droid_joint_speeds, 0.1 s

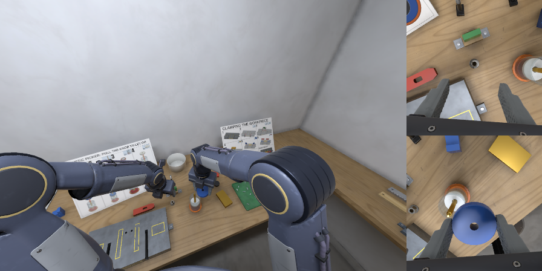R joints -52 43 -22 93 -3 59 51, 420 34 179, 0 -1 -100, -27 -96 1, 57. L joints -21 14 -18 124 -30 32 22, 408 207 153, 26 -2 -97, -7 -100 0, 66. Torso joints 569. Base. Camera 60 7 749, 81 6 -58, 7 -100 0

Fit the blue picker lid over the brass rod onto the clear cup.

[-0.02, 0.34, 0.13, -0.42, 0.03, 0.14, -0.03, 0.57, 0.00, 0.00, 0.00, 0.00, 0.00, 0.00, -0.01, 0.40, 0.000, 0.000, 0.000, 0.00]
